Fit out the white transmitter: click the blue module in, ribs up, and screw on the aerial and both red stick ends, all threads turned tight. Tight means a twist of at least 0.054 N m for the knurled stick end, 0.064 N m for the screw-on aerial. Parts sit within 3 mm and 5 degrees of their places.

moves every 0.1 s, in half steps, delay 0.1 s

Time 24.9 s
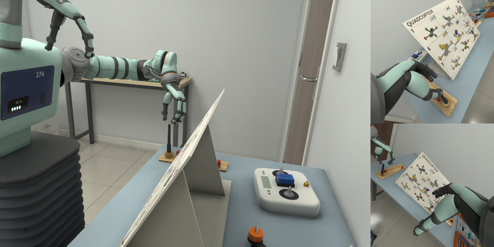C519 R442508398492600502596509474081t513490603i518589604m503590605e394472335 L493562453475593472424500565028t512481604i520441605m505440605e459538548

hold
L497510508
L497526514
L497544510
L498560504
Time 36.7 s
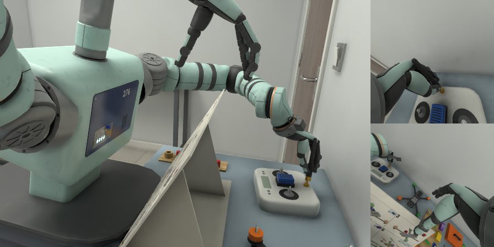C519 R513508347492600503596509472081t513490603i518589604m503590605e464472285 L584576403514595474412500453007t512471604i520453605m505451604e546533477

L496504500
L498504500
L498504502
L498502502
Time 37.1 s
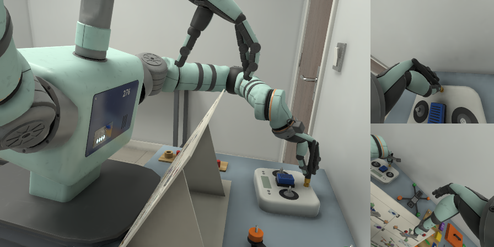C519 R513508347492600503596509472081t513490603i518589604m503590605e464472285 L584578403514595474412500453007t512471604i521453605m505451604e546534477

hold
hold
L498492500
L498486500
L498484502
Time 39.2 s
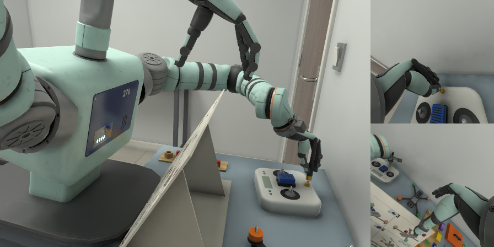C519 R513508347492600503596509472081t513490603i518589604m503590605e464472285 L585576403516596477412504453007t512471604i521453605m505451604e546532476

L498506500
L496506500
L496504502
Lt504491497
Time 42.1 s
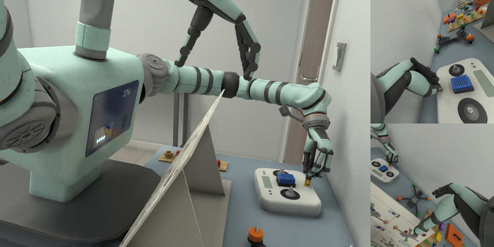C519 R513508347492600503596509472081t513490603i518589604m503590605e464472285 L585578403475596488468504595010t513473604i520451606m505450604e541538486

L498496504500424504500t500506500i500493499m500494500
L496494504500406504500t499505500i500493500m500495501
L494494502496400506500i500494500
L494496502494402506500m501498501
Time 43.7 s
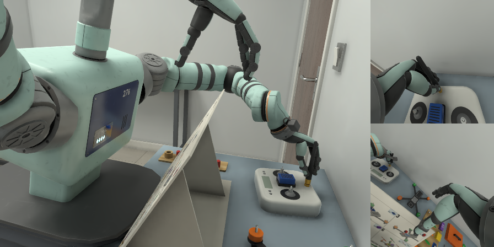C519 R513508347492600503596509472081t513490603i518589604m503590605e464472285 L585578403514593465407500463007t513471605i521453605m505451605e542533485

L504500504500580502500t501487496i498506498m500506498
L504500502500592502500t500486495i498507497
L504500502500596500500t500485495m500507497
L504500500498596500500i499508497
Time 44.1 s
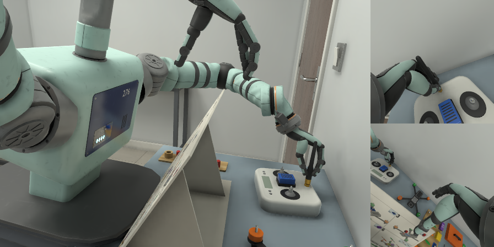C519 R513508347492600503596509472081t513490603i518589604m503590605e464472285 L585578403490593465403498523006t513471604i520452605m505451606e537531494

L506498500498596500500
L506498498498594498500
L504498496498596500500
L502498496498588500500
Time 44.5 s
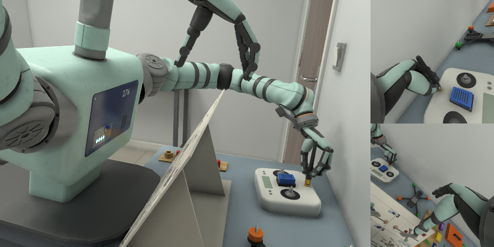C519 R513508347492600503596509472081t513490603i518589604m503590605e464472285 L585578403469593479442499581006t514471604i521453605m506451606e541536487

L500498496498572500500
L498498498500548500500t500493498i499504499m499504498
L498496500500520500500t500499500i500499500m500500501
L498498502500500500500t500501500m500499500
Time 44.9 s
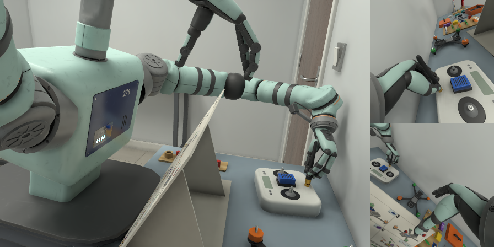C519 R513508347492600503596509472081t513490603i518589604m503590605e464472285 L585578403463593494484500599007t514471605i522452606m506451605e545539477

L498498502500490500500t500501500i500498500m500498500
L498498502500480500500t500502500i500498500m500497500
L498496502500464500500t500503500i500497500m500497500
L498496504500444500500t500506500i499493500m500495500
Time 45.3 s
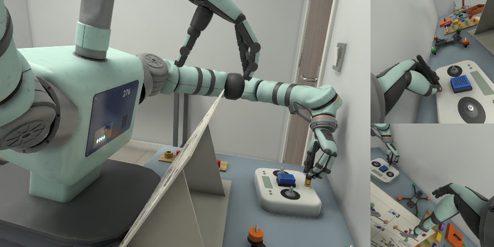C519 R513508347492600503596509472081t513490603i518589604m503590605e464472285 L585578403464593490472500596012t514473605i522450606m506448606e543538482

L496496506500422500500t499504500i499494500
L494496506500410498500i499496500
L492496503500410498500
L492496501500410500500
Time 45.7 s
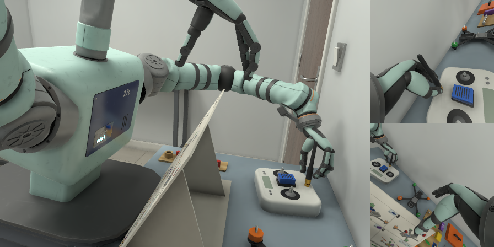C519 R513508347492600503596509472081t513490603i518589604m503590605e464472285 L585578404478593470418499557021t513477605i521444606m506444606e537530493

L492498499498408500500
L496496500498404498500t500493500i500506500m499507500
L496494500498402498500
L496494498500412498500t500493499i499507499m500507499
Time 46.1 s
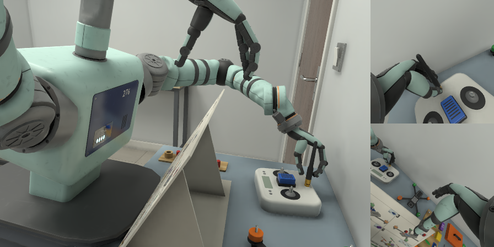C519 R513508347492600503596509472081t513490603i518589604m503590605e464472285 L585578404499593462400499499016t513475605i521446606m505447606e539530490

L498494498502432498500t500494499i499507499m500507499
L498496498502456498500t500499500i500506500m500506500
L498496500502480500500t501496499i500501500m500501499
L498496500502494500500t503490497i499502499m500502498
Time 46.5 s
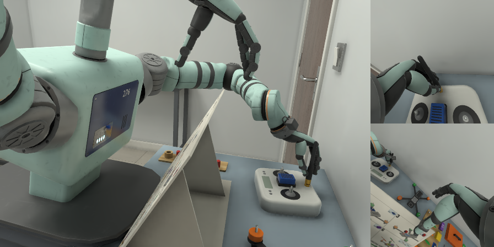C519 R513508347492600503596509472081t513490603i518589604m503590605e464472285 L585578404517592466410500457008t511473605i521452606m505452607e544531482

Lt503485494i498504497m499505496
Lt504485495i499505498m499506497
L500498500500510500500t504485495i499507498m499507497
L502498502500532500500e486496527
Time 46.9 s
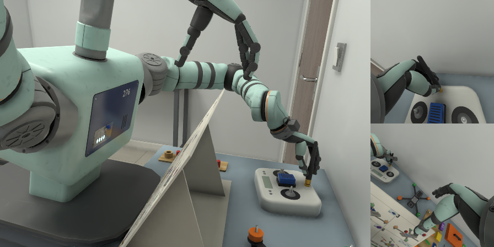C519 R513508347492600503596509472081t513490603i518589604m503590605e464472285 L585578403516593466410501457007t511471604i520451605m505452605e544531482

L502498502500558502500m500507497
L502500502500580502500
L502500500500590502500
L502500500500592500500
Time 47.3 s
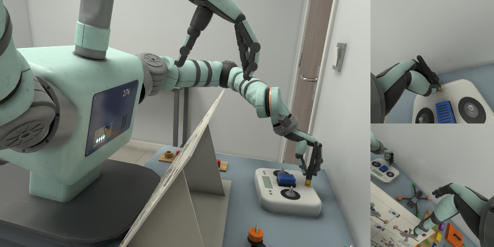C519 R513508347492600503596509472081t513490603i518589604m503590605e464472285 L585578404498593463400499504007t513470604i521451606m505451605e538529492

L502500498500592500500
L502500498500590500500
L502500496498590500500t502487496i498508497m500509496
L500498494498594500500
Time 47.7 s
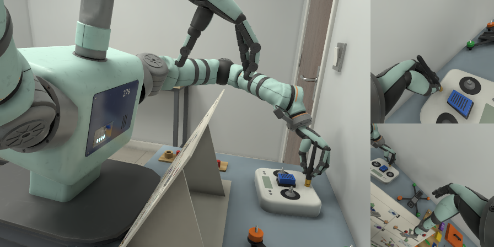C519 R513508347492600503596509472081t513490603i518589604m503590605e464472285 L585578403473593475431499572007t513470604i521451606m505451606e539531491

L498498494498590500500
L498498494498578502500
L496498496498556500500t501491497i499505498m499506497
L494498498500528500500t500498500i500501500m500501500
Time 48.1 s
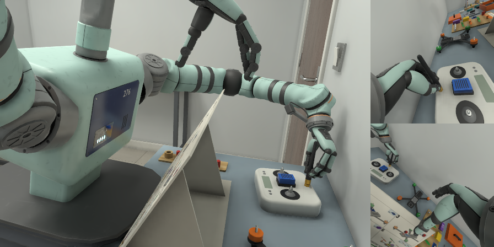C519 R513508347492600503596509472081t513490603i518589604m503590605e464472285 L586578403463593491477500597007t512470605i521451606m506451606e545537478

L494498500500504500500t500501500i500499500m500499500
L496498502500492500500t500501500i500498500m500498500
L496498502500484500500t501502500i500498500m500497500
L496498502500470500500t501502500i500497500m500497500
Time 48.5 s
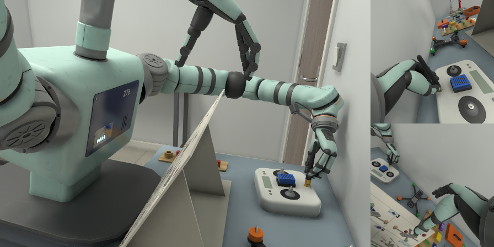C519 R513508347492600503596509472081t513490603i518589604m503590605e464472285 L585578403463593491478500597011t512472605i521449606m505449606e544537479

L496496504500452500500t501506500i500494500m500493500
L496496504500428500500i499495500m500495500
L496498506502412500500i499497500
L494498506500408500500t500501500
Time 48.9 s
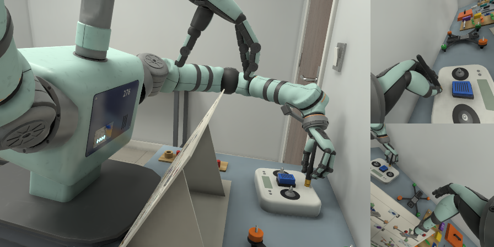C519 R513508347492600503596509472081t513490603i518589604m503590605e464472285 L585578404472593476433499574021t513477605i520443606m505443606e539531491

L492496501498410500500i500501500
L492496499500410500500
L494496500500408498500t500496500i500505500m500504500
L496494498498406498500t500494500i500507500m500506500
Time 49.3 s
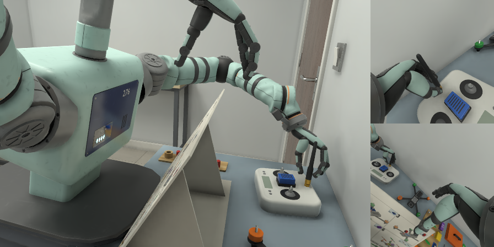C519 R513508347492600503596509472081t513490603i518589604m503590605e464472285 L584578404493593464401499515020t513477605i520445606m505444606e538527493

L498492500498408498500t500494500i500507500m500506500
L498494500500424498500t500494499i500507499m500506499e534504442
L496496498502446498500t500494499i500502499m500506499
L498496498502470498500t500499499m500506499
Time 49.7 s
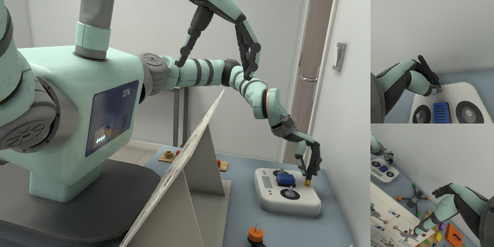C519 R513508347492600503596509472081t513490603i518589604m503590605e464472285 L584578403515592465408500460008t512472605i521451606m506451605e544528483

Lt501496499i499504499m500501499
L498496502502498500500t502491497i499507498m500503498
Lt503486496i498508498m499504498
Lt503489497i499506498m499503499
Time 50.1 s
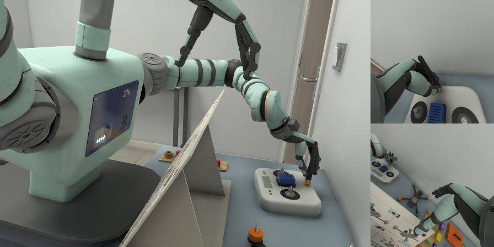C519 R513508347492600503596509472081t513490603i518589604m503590605e464472285 L584578404517593466410500456007t512472604i521452606m506452605e544528481

L498496500500504500500
L500498500500524500500
L502500502500548500500m500503498
L502500502500570502500t502489496i498507498
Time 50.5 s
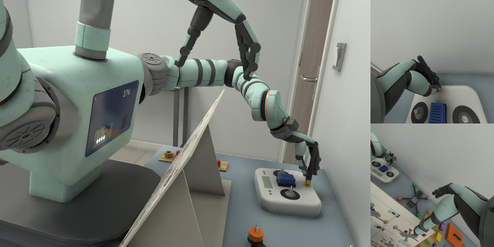C519 R513508347492600503596509472081t513490603i518589604m503590605e464472285 L584578403510593464404500473007t512471605i521452606m505452605e542528486

L502500500500586502500t502487496m500504498
L502500500500592500500t501487496i497509497m500505498
L502500500500592500500
L504500498500590500500i498511496m500507497
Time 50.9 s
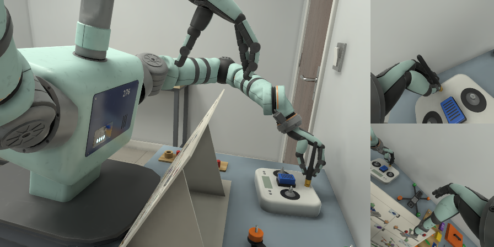C519 R513508347492600503596509472081t513490603i518589604m503590605e464472285 L585578404488593466405499531006t513469604i521450606m505451605e537526494

L504498496498586500500i498511496
L502498496498588500500
L500498496498594500500
L498498496498584502500
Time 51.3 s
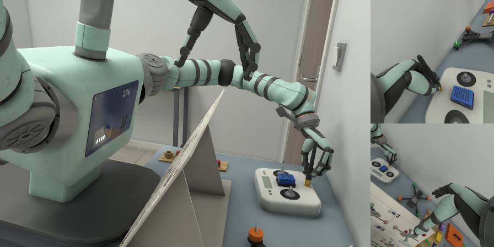C519 R513508347492600503596509472081t513490603i518589604m503590605e464472285 L585578403469593480445499584006t512470604i521451606m505451605e541533486

L496498496498568500500t501489496i497509496m500506497
L496498498500542500500t501495499i499504499m500503499
Lt501500500i501500500m500499500
L494498502502496500500t500501500i500499500
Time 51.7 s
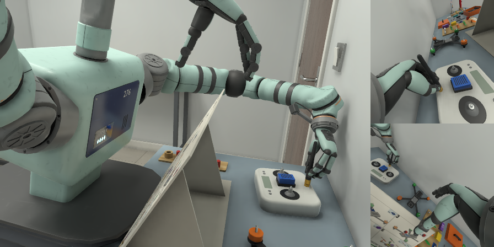C519 R513508347492600503596509472081t513490603i518589604m503590605e464472285 L585578403463593494484500599008t512471605i521450606m505451605e545536477

L494498502500488500500t500502500i500498500m500498500
L496498502500476500500t500502500i499498500m500498500
L496496502500460500500t500504500i500496500m500496500
L496496504500438500500t501505500i499494499m500493500
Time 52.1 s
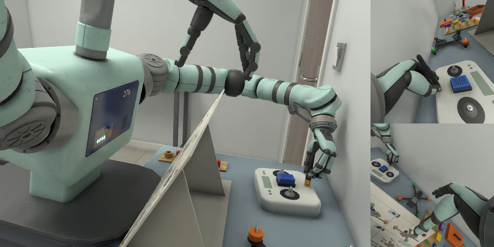C519 R513508347492600503596509472081t513490603i518589604m503590605e464472285 L585578403464593489471500596012t512473605i521448606m505449605e543535483

L496496504502418498500i499496499m500495500e472458554
L494496506502410498500m500498500
L494496504498412500500
L492496501498414500500
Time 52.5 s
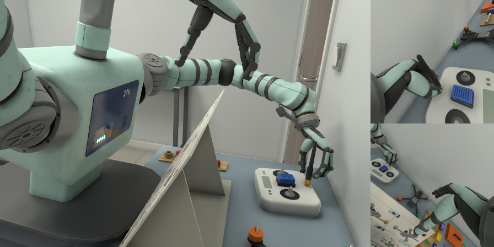C519 R513508347492600503596509472081t513490603i518589604m503590605e464472285 L585578404479593470417499555021t513477604i520443605m505444605e537525493

L494496500500412500500
L496496500500408498500t500495500i500505500m500505500
L496494498498406498500
L496494498498412496500t500495500i500505500m501505500
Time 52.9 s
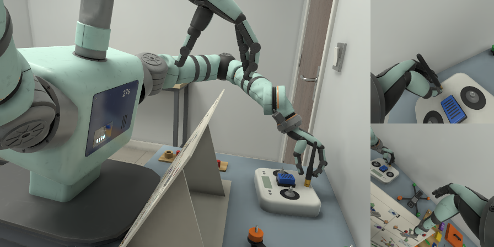C519 R513508347492600503596509472081t513490603i518589604m503590605e464472285 L584578404499593463400499499016t513475605i520446605m505446605e540525489

L498494498500432498500t500495500i500505500m501505500
L498494498502456498500t500496500i500505500m500505500
L498498500502478500500t500500499i500505500m500505500
L500498500502494500500t501496498i500501499m500501499
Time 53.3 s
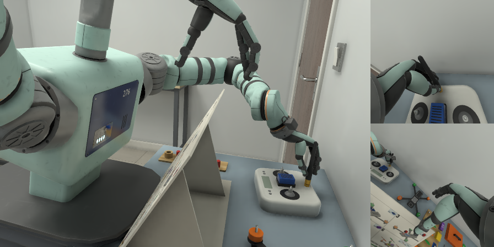C519 R513508347492600503596509472081t513490603i518589604m503590605e464472285 L584578403517592466410500457009t512472605i520451606m506451606e544526481

Lt502490497i499503498m500503498
Lt502484495i499505497m499504497
Lm499505497
L498496502500502500500t503485495i499505498
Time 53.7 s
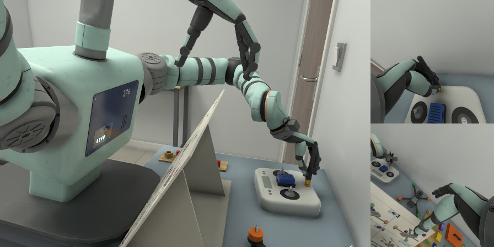C519 R513508347492600503596509472081t513490603i518589604m503590605e464472285 L584578403517593466410500456007t511471604i520452605m505452605e545526481

L500498502500520500500
L502498502500544500500
L502500500500570502500e473494550
L502500500500588502500
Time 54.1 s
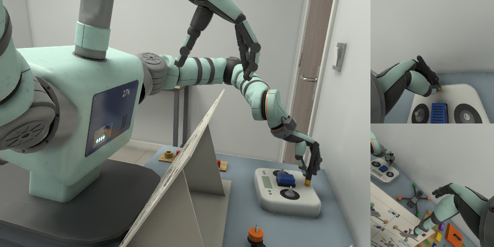C519 R513508347492600503596509472081t513490603i518589604m503590605e464472285 L584578403505593463401499486007t512471604i520451605m505451605e541526488

L502500500500592500500
L502500498500590500500
L504500496498586500500t502488496i498507498m500508497
L504498496498586500500
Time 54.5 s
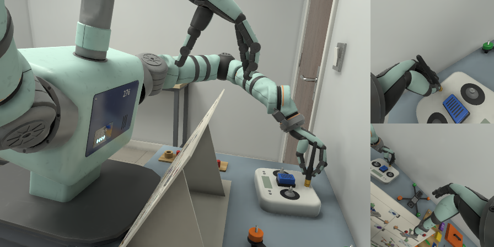C519 R513508347492600503596509472081t513490603i518589604m503590605e464472285 L585578403480593469414499551007t513470604i521450605m505451605e537524493

L502498494498588500500
L501498492498592500500
L498498494498586500500
L496498494498572500500
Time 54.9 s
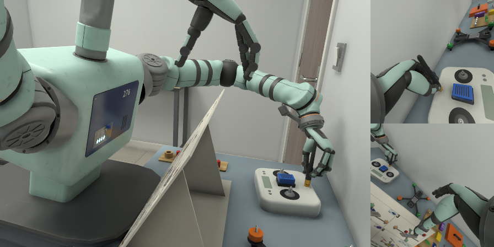C519 R513508347492600503596509472081t513490603i518589604m503590605e464472285 L585578403466593484457499590007t513470604i520450605m505451605e543532483

L496498496498548500500t500494498i499504499m500503498
L494498498500520500500t499500500i500501500m500500499
L494498500502500500500t500501500i500499500m500499500
L496498500500490500500t501501500i500498500m500498501
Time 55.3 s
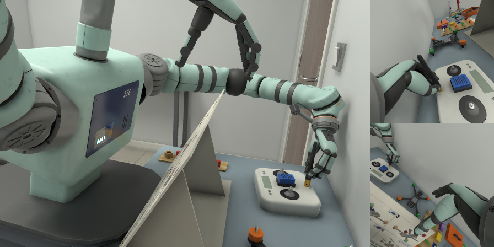C519 R513508347492600503596509472081t513490603i518589604m503590605e464472285 L585578403463593494483500599009t512472604i520450605m505450605e545534478

L496498500500478500500t501502500i500497500m500497501
L496496502500464500500t501503500i500497500m500497500
L496496504500446500500t501505500i500496500m500495500
L496498506502422500500t500504500e472460552
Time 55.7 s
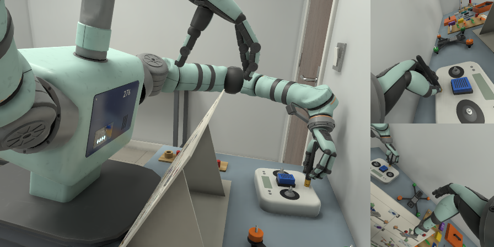C519 R513508347492600503596509472081t513490603i518589604m503590605e464472285 L585578403465593486463500593014t513474604i520447605m505448605e542532485

L496496506500412498500
L494494504498414498500
L492496501498418500500
L494498500500416500500
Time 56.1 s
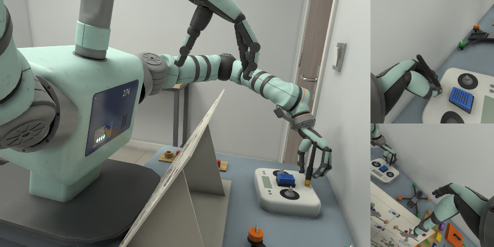C519 R513508347492600503596509472081t513490603i518589604m503590605e464472285 L584578404480593469415499552020t513477604i520444605m505444605e537522493

L496496500500412500500t500497500i500503500m500503500
L498494500498408498500t500495500i500505500m500505500
L496494498500408498500t500495500i500505500m500505500
L496494498500424498500t500496500i500506500m500506500
